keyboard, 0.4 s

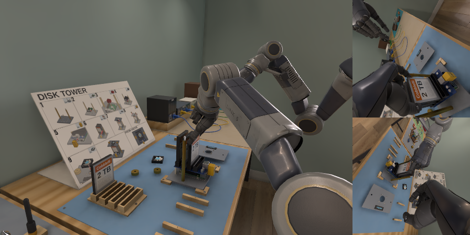R 199 155 748, -35 88 32, -68 0 -73, 16, tips 16 25 124, 15 69 125, 6 43 74, -10 40 66, -22 39 59. L 66 228 584, -43 88 20, -42 0 -91, 43, tips 13 -8 124, 15 -86 125, 6 -45 63, -10 -43 56, -22 -42 51. Base. Camera 362, 1 27 96, 100 -2 0

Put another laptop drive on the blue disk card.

R> x1 L> a1 r5 w1 i1 x14 thumb -4 36 8 index -4 -35 9
